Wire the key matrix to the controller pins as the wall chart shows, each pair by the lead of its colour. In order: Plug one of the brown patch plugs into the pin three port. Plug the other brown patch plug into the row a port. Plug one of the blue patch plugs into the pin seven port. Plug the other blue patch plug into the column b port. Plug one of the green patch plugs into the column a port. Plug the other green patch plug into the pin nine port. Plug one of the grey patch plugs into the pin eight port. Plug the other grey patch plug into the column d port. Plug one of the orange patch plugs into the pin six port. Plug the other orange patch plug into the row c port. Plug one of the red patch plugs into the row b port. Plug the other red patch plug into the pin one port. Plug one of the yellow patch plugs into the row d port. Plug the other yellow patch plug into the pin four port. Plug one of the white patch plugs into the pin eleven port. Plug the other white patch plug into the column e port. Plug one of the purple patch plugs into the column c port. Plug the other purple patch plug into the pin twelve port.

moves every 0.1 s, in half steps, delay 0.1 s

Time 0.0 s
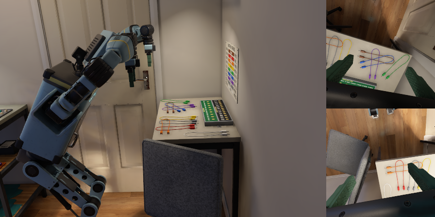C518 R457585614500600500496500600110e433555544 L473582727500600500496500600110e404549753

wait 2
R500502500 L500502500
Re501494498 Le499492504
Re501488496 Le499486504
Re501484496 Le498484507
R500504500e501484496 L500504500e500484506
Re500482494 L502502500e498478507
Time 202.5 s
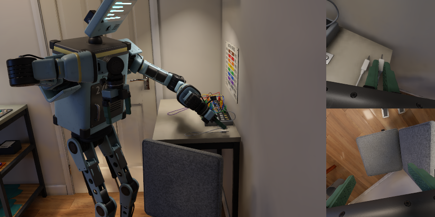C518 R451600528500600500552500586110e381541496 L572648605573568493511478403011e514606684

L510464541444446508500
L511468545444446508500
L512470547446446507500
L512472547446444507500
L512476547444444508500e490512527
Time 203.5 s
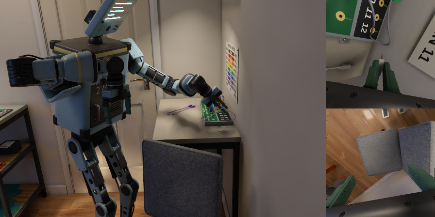C518 R451600528500600500552500586110e381542496 L578632631570572495571432518011e507614699

L512490547448442505500
L511492545448442507500
L511498545448442507500
L511502543448442505500
L510506539448442505500
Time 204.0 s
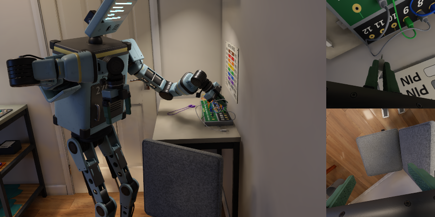C518 R451600528500600500552500585110e381542496 L581631643568573496546462580011e501620701

L509514535450442505500
L506530525458450504500
L504544516468462504500
L502548508482480501500
L500546502
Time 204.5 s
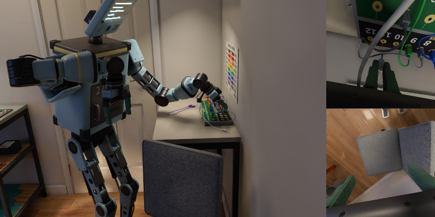C518 R451600528500600500552500585110e381542496 L583638651566575497504500600011e493629696

L500528500
hold
L500500500
hold
L502498500
L503490497
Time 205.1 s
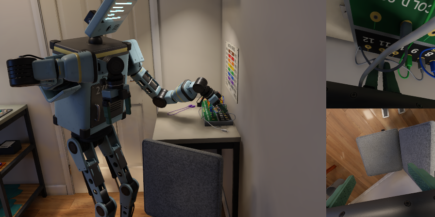C518 R451600528500600500552500586110e381542496 L583643651567574497504500600011e490631697

L507482496
L514486497
L518498498
L514514499
L504526499
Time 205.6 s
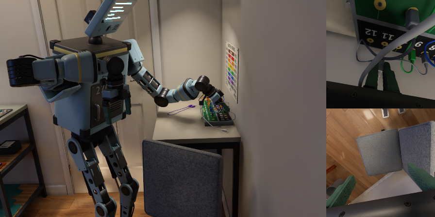C518 R451600528500600500552500585110e381542496 L586641650567574497504500600011e493629695

L494524501
L490512501
L484504500
L480502501
L488502501
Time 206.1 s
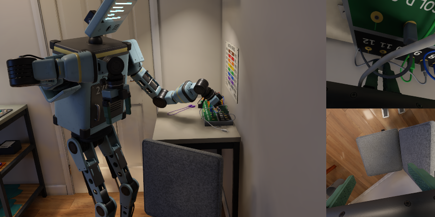C518 R451600528500600500552500586110e381542496 L584645650567574497504500600011e490631696

hold
hold
hold
L498498499
L498496499
L500498498
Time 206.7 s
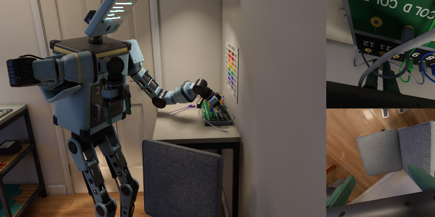C518 R451600528500600500552500585110e381542496 L583645650567574497504500600011e489631696

L500502500
L500508500
L500512500
L500512500
L500510500
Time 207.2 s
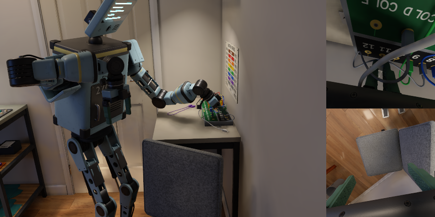C518 R451600528500600500552500586110e381542496 L583646650567574497504500600011e489632696

L500508500
hold
L500504500500500502500
hold
L500504500
L500512500
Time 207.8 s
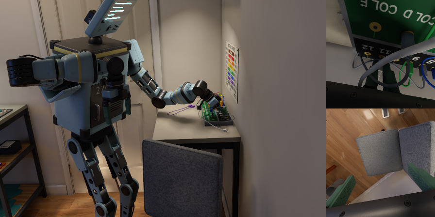C518 R451600528500600500552500585110e381542496 L583647650567574497504500600011e488632696

L500520502500500502500
L500524502501500504500
L500530502501500506500
L500532502502500508500
L500536502
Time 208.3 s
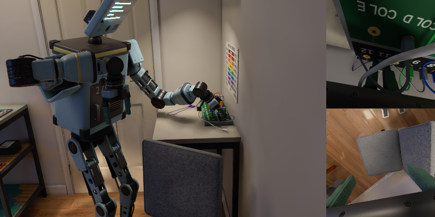C518 R451600528500600500552500586110e381542496 L583649650567574497504500600011e488632696

L500538502502500508500
hold
L500528502502500508500
L500518502501500506500
L500506502501500504500
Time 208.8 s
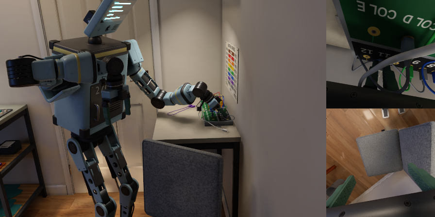C518 R451600528500600500552500586110e381542496 L583649650567574497504501600011e488632696

L500496500502500501500
L500494500
L500494500500500500500
L500496500
L500498500
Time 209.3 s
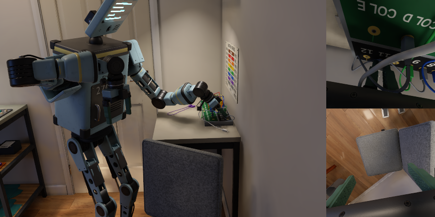C518 R452600528500600500552500586110e381542496 L583649650566575497504500600011e488632696

hold
hold
L500500500500500500500
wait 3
L500500500500500500511
hold
hold
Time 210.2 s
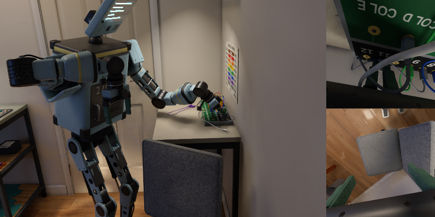C518 R451600528500600500552500585110e381542496 L583649650566575497504500600013e488632696

hold
hold
hold
hold
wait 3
L498502500500500498500
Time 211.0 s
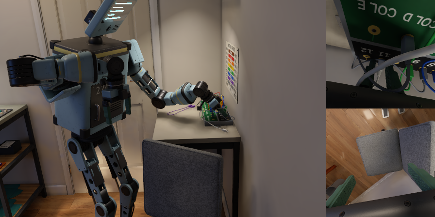C518 R451600528500600500552500586110e381542496 L583649650566575497504500600022e488632696

hold
hold
hold
L489482499
L477462500502502500500
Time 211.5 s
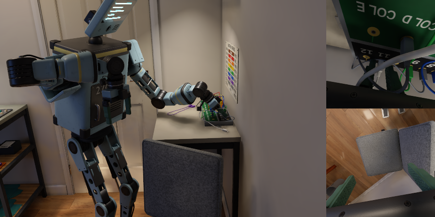C518 R451600528500600500552500586110e381542496 L582649650566575497504500600022e488632696

L469446500510514499500
L464436497520530499500
L467436492531546498500
L474442486538558496500
L480450485542562496500
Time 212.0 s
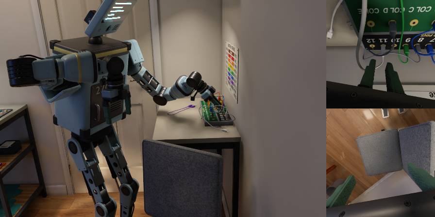C518 R451600528500600500552500586110e381542496 L574633649566575493530482594022e491629702

L482458484542564494500
L483466484541566492500
L487472483541564490500
L489478480540564488500
L489484480540564488500
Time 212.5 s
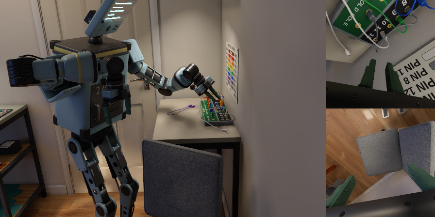C518 R451600528500600500552500585110e381542496 L569623644565574482572448546022e499617713

L489488482542564485500
L491492482541564483500
L493498481539564482500
L495502481538564480500
L495506481538564478500
